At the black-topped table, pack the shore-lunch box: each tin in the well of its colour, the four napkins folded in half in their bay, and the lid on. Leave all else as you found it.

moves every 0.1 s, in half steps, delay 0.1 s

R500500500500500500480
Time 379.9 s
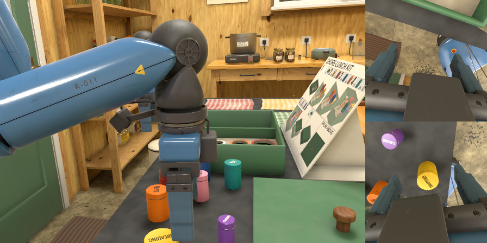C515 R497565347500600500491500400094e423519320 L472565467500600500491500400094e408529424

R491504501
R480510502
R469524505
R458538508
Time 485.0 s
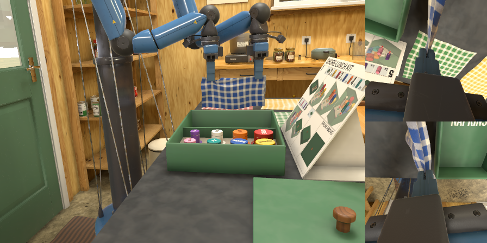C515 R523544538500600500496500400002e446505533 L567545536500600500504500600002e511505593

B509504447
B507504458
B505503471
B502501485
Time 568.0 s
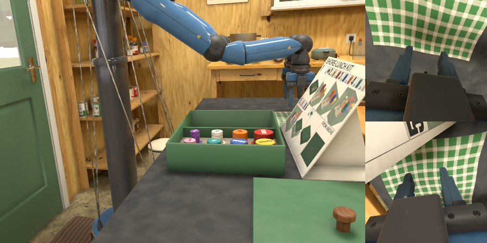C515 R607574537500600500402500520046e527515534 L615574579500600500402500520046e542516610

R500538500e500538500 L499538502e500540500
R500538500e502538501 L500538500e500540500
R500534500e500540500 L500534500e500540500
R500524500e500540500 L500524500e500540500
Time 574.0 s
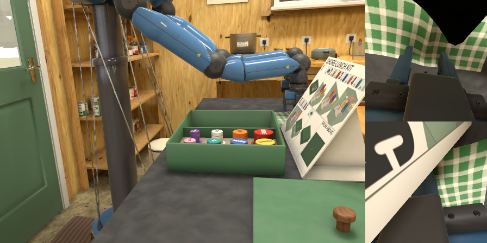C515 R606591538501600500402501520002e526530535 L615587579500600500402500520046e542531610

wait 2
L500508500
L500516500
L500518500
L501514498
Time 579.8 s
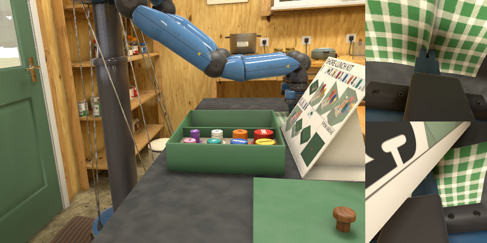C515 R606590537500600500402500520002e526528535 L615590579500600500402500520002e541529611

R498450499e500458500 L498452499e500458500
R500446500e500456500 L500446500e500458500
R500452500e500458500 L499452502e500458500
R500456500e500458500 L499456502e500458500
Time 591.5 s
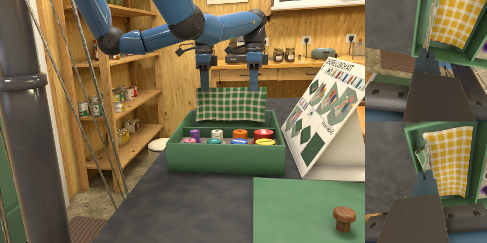C515 R559553518500600500480500402002e501493462 L517553526500600500481500402002e438503519

R501538503 L501536504
R498532485 L498532487
R494528471 L493528470
R492526460 L489526461
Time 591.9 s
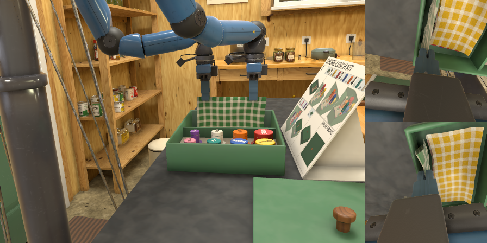C515 R559561518500600500480500402002e502492463 L517561527500600500481500402002e437503520

R491524455 L488526457
R491524455 L491524455
R491526455 L491524455
R492528458 L490528457
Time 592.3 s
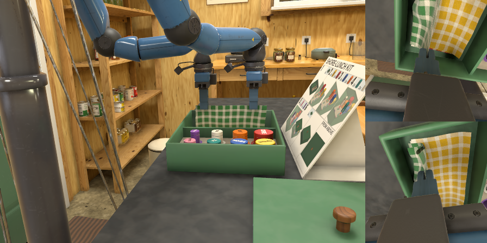C515 R557567509500600501480501402002e498497456 L515567517500600501481501402002e435504517

R492528460 L491530462
R491532462 L491532462
R492534464 L491534462
R493536462 L491534463
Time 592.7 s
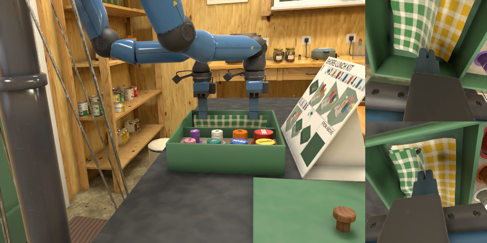C515 R555574500500600500480500402002e494500450 L513574508500600500481500402002e434504514

R493534462 L492534464
R492532466 L494532467
R494526473 L494526473
R496520480 L495518482
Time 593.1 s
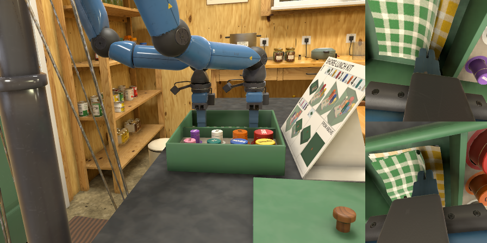C515 R554581492500600500480500402002e491502446 L511582500500600500481500402002e434504512

R497512489 L497512489
R499504496
hold
hold
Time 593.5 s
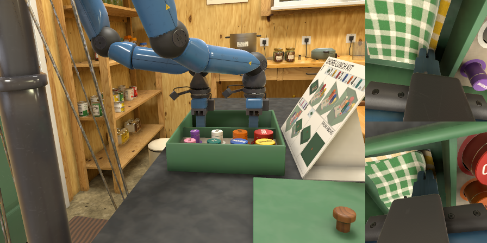C515 R553584489500600500480500402002e490503445 L511585497500600500481500402002e435504511

hold
R500498500500500500520 L498500499500500500520
hold
hold
R500500500
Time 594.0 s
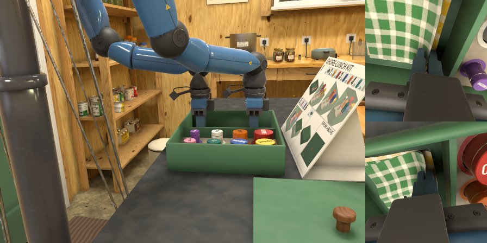C515 R553584489500600500480500402007e490503445 L511585497500600500481500402016e435504511

hold
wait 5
L503498499
hold
hold
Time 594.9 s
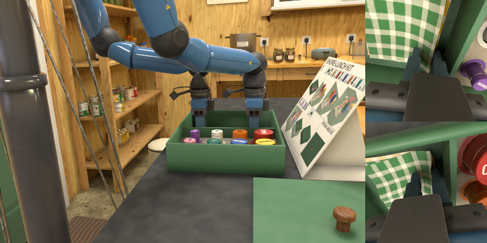C515 R553584489500600500480500402022e490503445 L511584497500600500481500402022e435504511

hold
R500492500 L500492500
R500482500 L500482500
R498468499 L498468499
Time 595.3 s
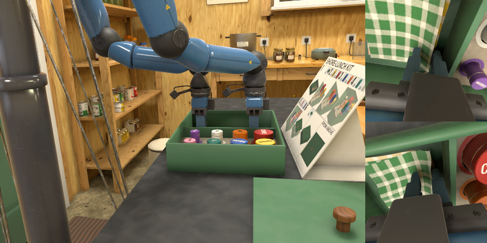C515 R553583489500600500480500402022e490503444 L511583497500600500481500402022e435504511

R498454499 L498456499
R500448500 L498448499
R500448500 L498446499
R500452500 L500452500
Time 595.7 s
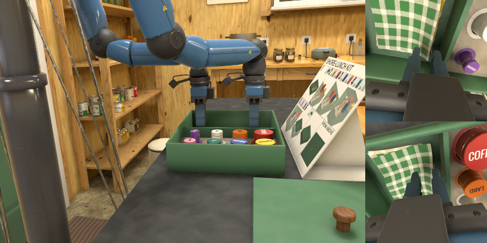C515 R553575489500600500480500402022e488504443 L511575497500600500481500402022e433505512

R500458500 L502460501
R500470500 L500472500
R500484500 L500482500
R500492500 L500492500
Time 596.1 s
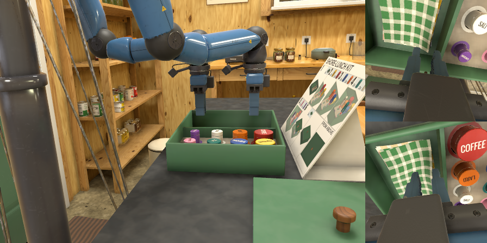C515 R553565489500600500480500402022e487504443 L511565497500600500481500402022e432505512

hold
hold
hold
R500500479500500500538 L498498506
R504502455 L497496516
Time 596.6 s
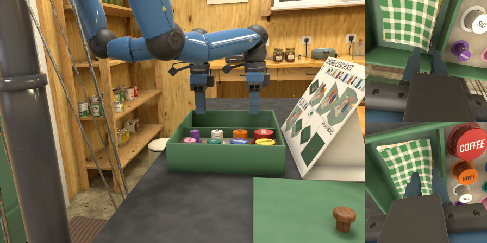C515 R553565489500600500480500402022e488504443 L511565497500600500481500402022e432505512

R507502431 L497494524
R509502413 L497492530
R507502404 L496492534
R507502404 L496492534
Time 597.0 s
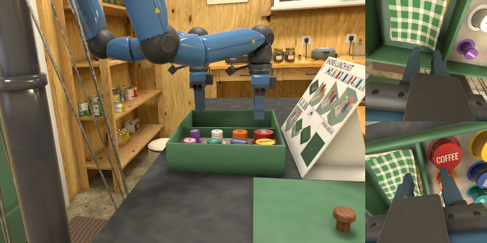C515 R555565475500600501480501402055e484506437 L510564502500600500481500402022e431505513

R509502404 L497490535
R509502404 L497492537
R509502404 L496492534
R511502405 L496492534
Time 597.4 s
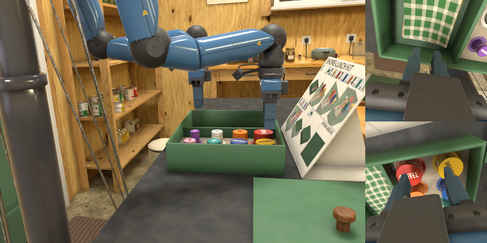C515 R556565456500600501480501402060e479507430 L510562509500600500481500402022e430506515

R509502404 L496492534
R509502404 L496492534
R509502404 L496492534
R509502404 L496492534
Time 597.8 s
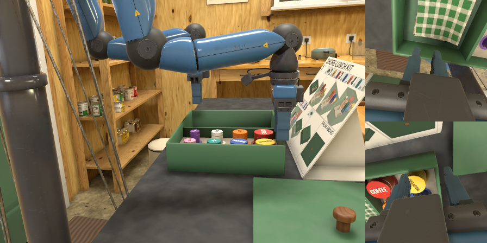C515 R558566434500600501480501402060e479508427 L509560517500600500481500402022e429506517

R509502404 L496492534
R511502405 L497492535
R511502405 L497492535
R509502404 L497490535
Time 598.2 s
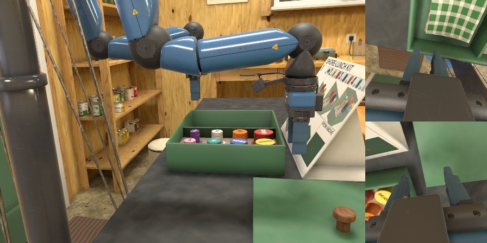C515 R560567413500600501480501402060e482507423 L508559525500600500481500402022e428506519

R509500404 L496492534
R509502404 L496492534
R511502405 L496492534
R510502409 L495490536
